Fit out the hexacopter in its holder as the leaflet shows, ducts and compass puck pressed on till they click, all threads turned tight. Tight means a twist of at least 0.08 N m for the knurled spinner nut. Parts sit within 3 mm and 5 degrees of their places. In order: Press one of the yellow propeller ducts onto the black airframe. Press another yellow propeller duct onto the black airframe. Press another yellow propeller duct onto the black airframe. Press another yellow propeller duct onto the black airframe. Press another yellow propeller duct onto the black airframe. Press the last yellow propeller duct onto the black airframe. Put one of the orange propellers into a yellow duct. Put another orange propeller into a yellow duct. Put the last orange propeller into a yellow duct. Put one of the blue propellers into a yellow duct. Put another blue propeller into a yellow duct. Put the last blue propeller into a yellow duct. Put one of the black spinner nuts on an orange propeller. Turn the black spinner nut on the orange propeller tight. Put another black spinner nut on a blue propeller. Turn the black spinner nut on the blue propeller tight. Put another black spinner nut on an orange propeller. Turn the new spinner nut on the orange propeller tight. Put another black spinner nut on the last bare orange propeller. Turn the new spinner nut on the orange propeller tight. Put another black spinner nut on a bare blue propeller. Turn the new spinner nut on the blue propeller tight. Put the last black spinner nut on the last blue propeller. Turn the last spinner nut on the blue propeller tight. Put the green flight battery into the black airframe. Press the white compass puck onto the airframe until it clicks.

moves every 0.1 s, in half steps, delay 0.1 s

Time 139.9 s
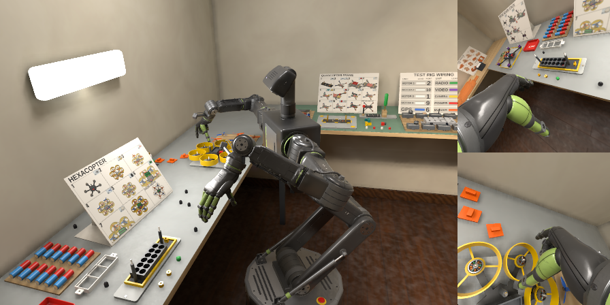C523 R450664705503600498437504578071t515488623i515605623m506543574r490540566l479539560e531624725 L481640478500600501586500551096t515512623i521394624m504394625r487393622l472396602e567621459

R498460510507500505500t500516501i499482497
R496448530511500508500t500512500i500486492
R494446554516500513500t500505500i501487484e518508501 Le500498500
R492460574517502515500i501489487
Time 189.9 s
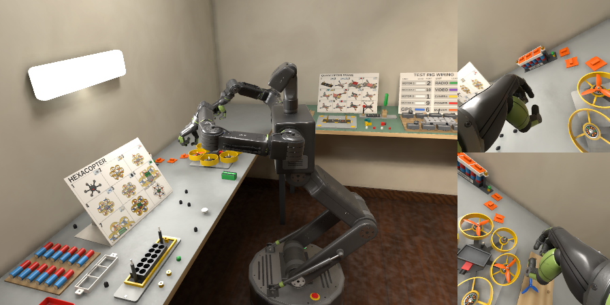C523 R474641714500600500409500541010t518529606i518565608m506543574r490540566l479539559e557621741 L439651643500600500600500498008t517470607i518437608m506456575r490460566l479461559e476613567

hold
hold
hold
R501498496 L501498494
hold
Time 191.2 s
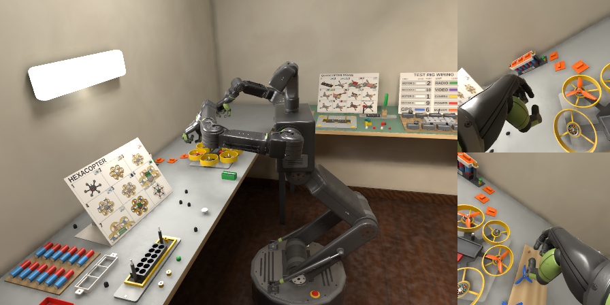C523 R485641724501600501411500546010t518529606i518565608m506543574r490540566l479539559e566621746 L445651656501600500600499492008t517470607i518437608m506456575r490460566l479461559e477613575

B471454443
B468451437
B467448434
R501496494500500500500 B466448433
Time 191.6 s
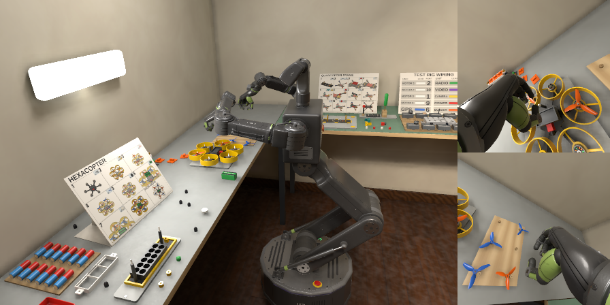C523 R523641757500600500421500562010t518529606i518565608m506543574r490540566l479539559e604621763 L472651697500600500597500475008t517470607i518437608m506456575r490460566l479461559e488613609

B467450436
B469453439
B473458447
B478465455
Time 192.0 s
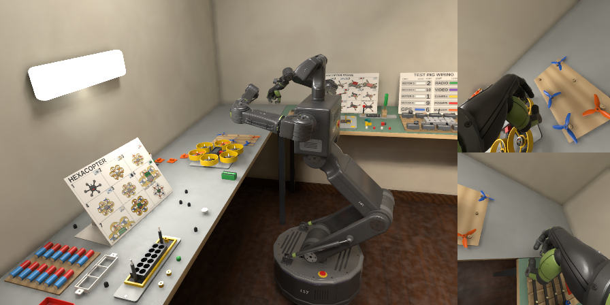C523 R575641785500600500436500577010t518529606i518565608m506543574r490540566l479539559e660621774 L512651737500600500589500455008t517470607i518437608m506456575r490460566l479461559e511613651

B484473466
B489482477
B495492490
hold
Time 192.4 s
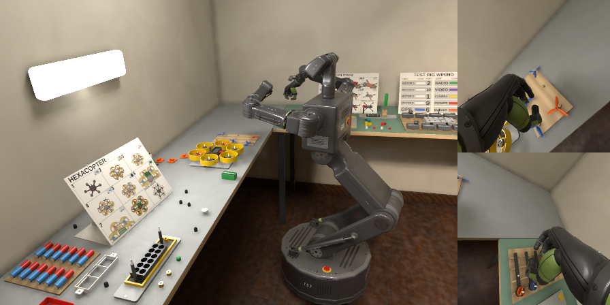C523 R594641792500600500442500581010t518529606i518565608m506543574r490540566l479539559e677620775 L528651749500600500586500448008t517470607i518437608m506456575r490460566l479461559e520613663

hold
hold
hold
hold
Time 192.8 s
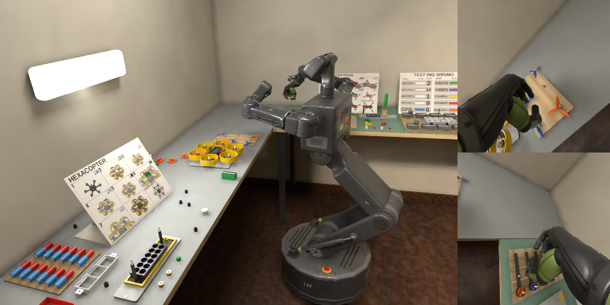C523 R592640791500600500442500581010t518529606i518565608m506543574r490540566l479539559e678621775 L526651748500600500586500448008t517470607i518437608m506456575r490460566l479461559e520613663

hold
hold
hold
L499520496e498502498
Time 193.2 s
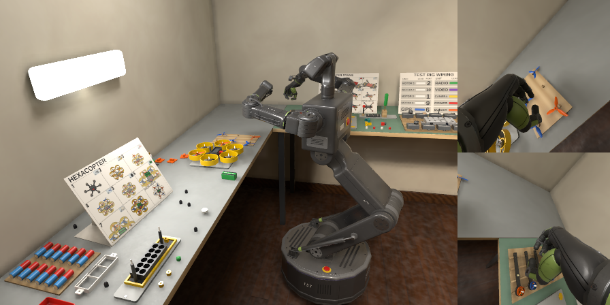C523 R593641792500600500442500581010t518529606i518565608m506543574r490540566l479539559e678621774 L527651749500600500586500448008t517470607i518437608m506456575r490460566l479461559e520613664

L499544496
R502498498 L498566498
L500582498
L501588496
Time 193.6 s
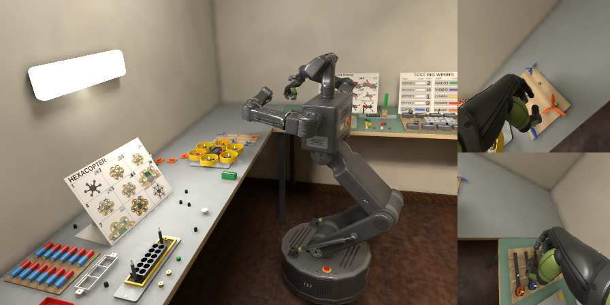C523 R593641792500600500442500581010t518529606i518565608m506543574r490540566l479539559e678621774 L527662749500600500586500448008t517470607i518437608m506456575r490460566l479461559e519616663

L501582496
L500564498
L500544498
L500522498
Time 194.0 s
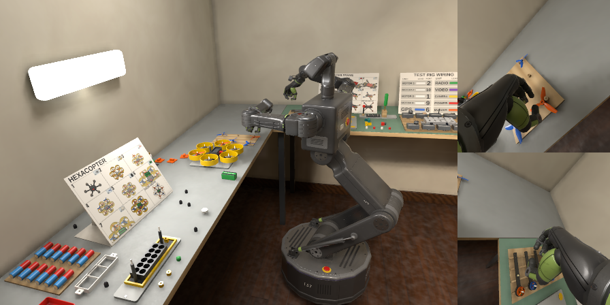C523 R593641792500600500442500581010t518529606i518565608m506543574r490540566l479539559e678621774 L527679749500600500586500448008t517470607i518437608m506456575r490460566l479461559e519625663

hold
hold
hold
L496508497500496500500
L494518497500492500500
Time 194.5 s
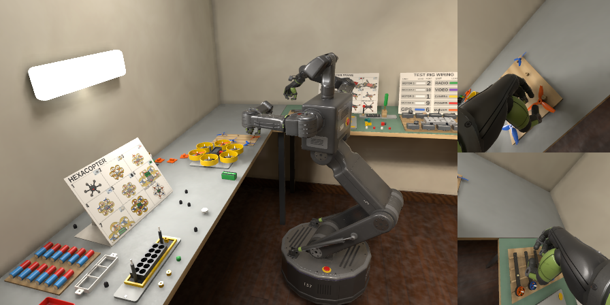C523 R593641792500600500442500581010t518529606i518565608m506543574r490540566l479539559e678621774 L527681749500600500586500448008t517470607i518437608m506456575r490460566l479461559e519627663

L496522497502494500500
L496520497502496500500
hold
L500502498
